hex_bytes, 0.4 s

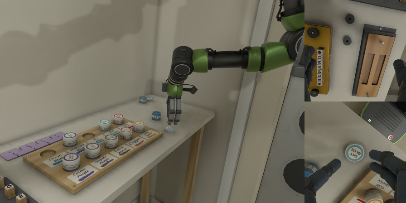R 99 321 805, 0 100 -2, 13 -2 -99, 47, tips 0 -33 145, 12 31 146, -12 31 147. L -459 260 158, 10 99 3, 86 -7 -50, 126, tips 0 75 145, 12 -74 147, -12 -74 147. Base. Camera 378, 3 31 95, 100 -8 0

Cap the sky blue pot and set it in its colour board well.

7FF7F29737FE80C802A08800800800800800800800800800800800800800800800000800800800800800800800800800800800800
